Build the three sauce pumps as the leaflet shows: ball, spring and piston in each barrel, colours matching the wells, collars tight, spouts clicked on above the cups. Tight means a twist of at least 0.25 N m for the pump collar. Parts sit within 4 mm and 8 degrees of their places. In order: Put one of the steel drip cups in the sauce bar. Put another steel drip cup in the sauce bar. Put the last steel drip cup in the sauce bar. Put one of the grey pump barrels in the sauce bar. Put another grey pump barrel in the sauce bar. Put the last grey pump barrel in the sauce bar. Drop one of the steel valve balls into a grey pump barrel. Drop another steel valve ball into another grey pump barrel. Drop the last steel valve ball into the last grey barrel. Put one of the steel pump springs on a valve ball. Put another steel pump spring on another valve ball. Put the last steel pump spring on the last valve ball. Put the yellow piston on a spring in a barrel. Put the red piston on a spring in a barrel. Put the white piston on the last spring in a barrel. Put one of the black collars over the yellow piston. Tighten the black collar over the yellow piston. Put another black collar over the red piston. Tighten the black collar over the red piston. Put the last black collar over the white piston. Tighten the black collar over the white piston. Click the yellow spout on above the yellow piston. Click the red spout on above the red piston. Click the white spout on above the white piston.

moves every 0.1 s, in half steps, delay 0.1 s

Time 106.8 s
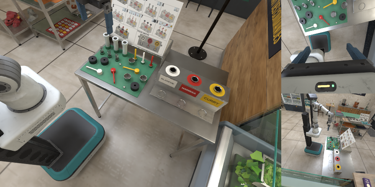C558 R468574365500600500582501442110e382506329

hold
B500500497
B498500491
B496500480
B494500466
R501500498 B493500453
B491500441
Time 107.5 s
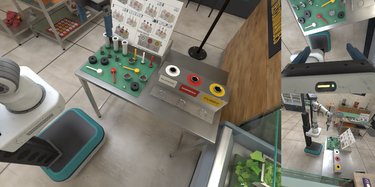C558 R469574359500600500579501439110e381506327

R501500498 B489500428
B487500416
B486500405
R501500498 B485501395
B485501385
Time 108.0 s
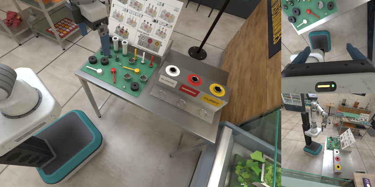C558 R471574335500600500566501425110e379506320

R499500497500502500500 B483502378
B483502374
B483501368
B484501368
B482503370
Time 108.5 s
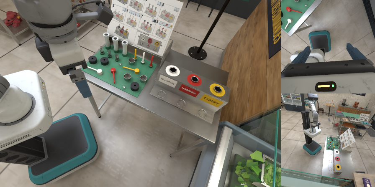C558 R467574299500600501541501409110e374506312

B482503371
B485501378
B485503384
B483506395
R491492507 B488501411
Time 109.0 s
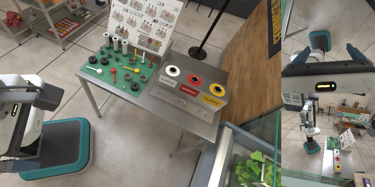C558 R450574265500600500511500401110e367506305

B489501420
R504502500 B490503431
B493502441
R503502497500498500500 B495501452
R505504498 B495502463
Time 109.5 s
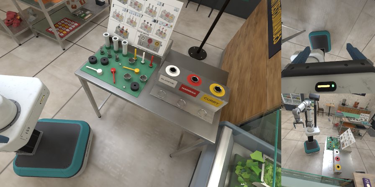C558 R439575246500600501494501400110e363506302

B497501476
B502501484
B508501486
R504500502 B515501483
B523501477
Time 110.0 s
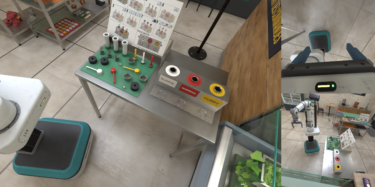C558 R438574244500600501490501400110e365506301

B530501469
B536500461
B542499453
B547498446
R501502498 B552497441
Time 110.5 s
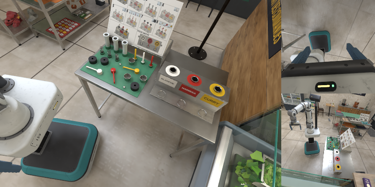C558 R452574235500600501484501401110e383506297

B556496436
B559495434
B559495434
B559493434
B560492437
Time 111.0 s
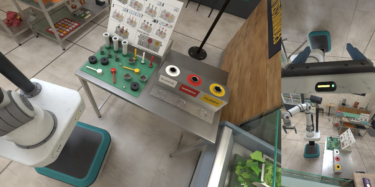C558 R469574217500600500469500405110e410506288

B559491440
B555492447
B553491455
B549490465
B543491472
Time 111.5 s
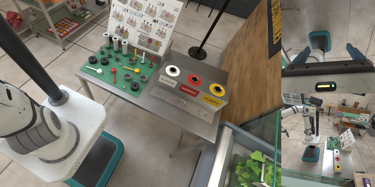C558 R481574194500600501453501412110e435506275

B537491480
B531490487
R502500501 B524490493
B517489498
B510489503
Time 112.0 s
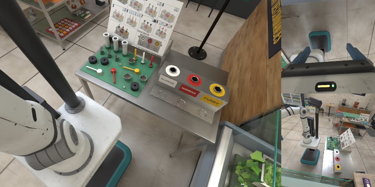C558 R487574183500600501446501416110e447506268

B504489506
B501489511
B501489518
B501489528
B500489539
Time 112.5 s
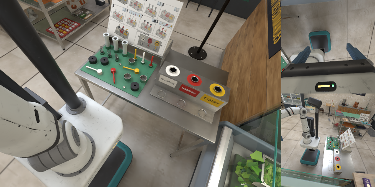C558 R490574184500600500448501414110e448506268

B500489550
B501489559
R502500501 B501489569
R502500501 B501489580
B501489589
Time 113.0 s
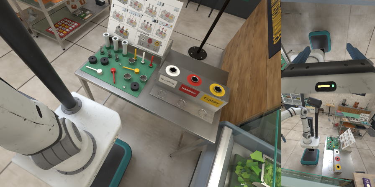C558 R502574193500600500461501408110e449506270

R502500501 B501490599
B500489609
B500490616
R499500502500498500500 B501491619
B501491625
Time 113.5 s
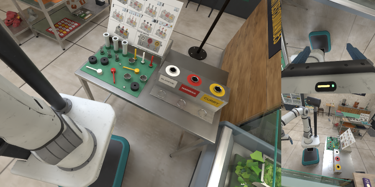C558 R521574213500600501485501401110e450506274

B499490630
B499492631
B500493632
R503500503 B498491628
B500493624
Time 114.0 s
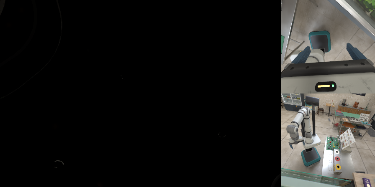C558 R535574242500600501518501402110e449506277

B502496622
B498490614
B497492604
B499498589
R503502514 B500495587
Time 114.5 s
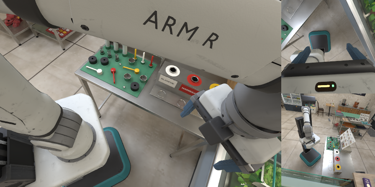C558 R541574277500600500548500412110e448506283

B501495583
B503497577
B501496572
B501494564
B503497551
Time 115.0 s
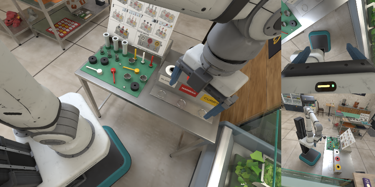C558 R538574294500600501564501423110e446506284

R502500510500502500500 B503497544
R503500499 B502496535
B503497524
hold
R500502500
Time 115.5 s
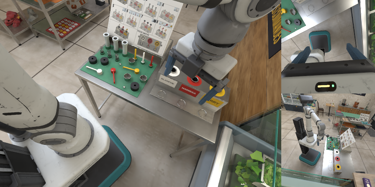C558 R537574304500600501569501427110e445506286

R500500494
hold
hold
hold
hold
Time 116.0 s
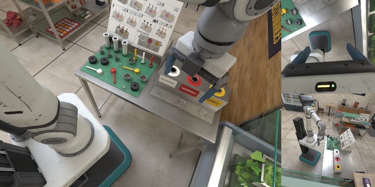C558 R537574304500600501569501428110e445506286

R499502502500500500460 B500500500
R496516516500500500460
R492532534500498500460
R487556557500496500460
R484574576500492500468
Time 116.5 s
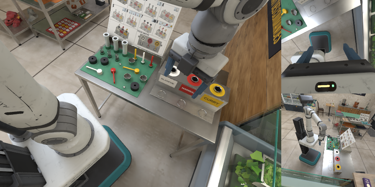C558 R535580310500600501570501429081e446506286

R480586585500490500500
R478590590500486500500
R479592591500486500500
R479592593503486499500
R479592591503486499500
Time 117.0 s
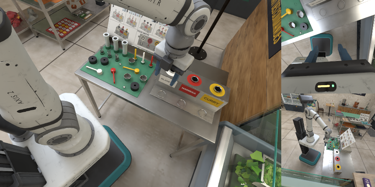C558 R530603332500600500577500436058e454507291

R478592590502484501500
R479594591500484500500
R479596591500486500500
R480596589503486499500
R481596587503486499500
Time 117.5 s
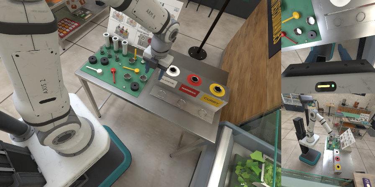C558 R524627355500600499585500447058e468512306

R480596585502486501500
R481596583500488500500
R483592573
R487582562503496499500
R492564540
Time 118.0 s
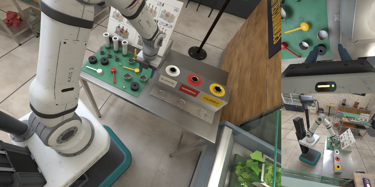C558 R519650374500600499589500454058e479522326

R497546523
R499524508
hold
hold
hold
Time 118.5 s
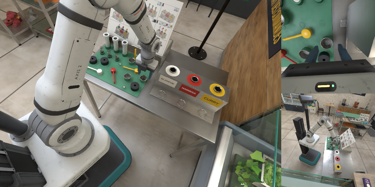C558 R519656377500600500589500454058e481525330

hold
R496512500
R491524501
R491538501
R496542500
R498542499
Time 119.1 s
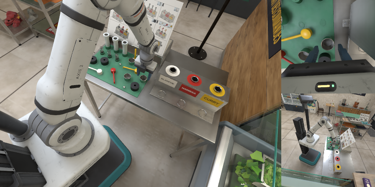C558 R517661377500600500589500454058e483528334

R500534500500500500460
R500520500500500500460
R500506500500500500460
R500500500500500500460
R500498500500500500460
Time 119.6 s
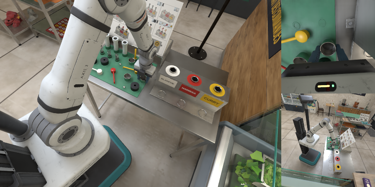C558 R517667377500600500589500454041e485531336

R500500500500500500490
R500494500500500500490
R498476499500500500490
R502454496
R509440484
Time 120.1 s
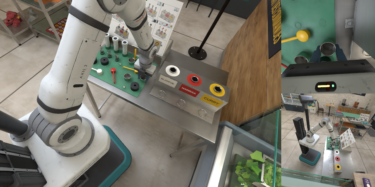C558 R517663377500600500589500454041e483528334

R520440467
R541450437
R563462411500500500500
R582476396
R591488395501500498500
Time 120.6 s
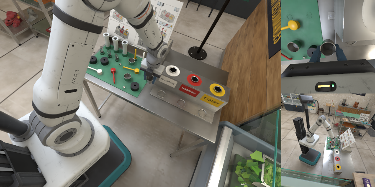C558 R530652360500600501589501454041e484522320

R600498401501500498500
R606506408501500498500
R613512415501500498500
R619514422502500496500
R626516431
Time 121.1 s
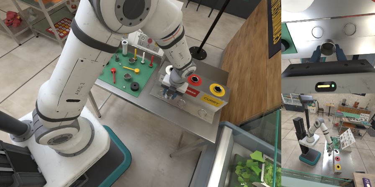C558 R556653338501600503589501454041e498526310

R629516441501500498500
R633518451501500498500
R634518458
R629520467502500496500
R614520476
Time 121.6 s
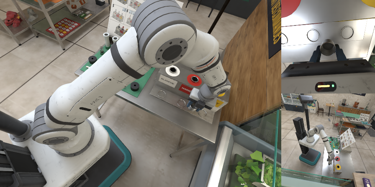C558 R589657326501600504589501454041e517541304

R586518486501500498500
R557516493
R529510499
hold
hold
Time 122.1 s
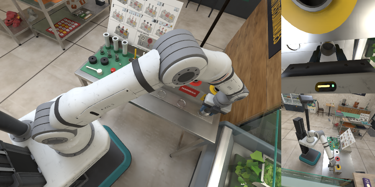C558 R602661324502600504589500454041e525550303

hold
R498508504
R496514505
R496520505
R497518503
R497518503
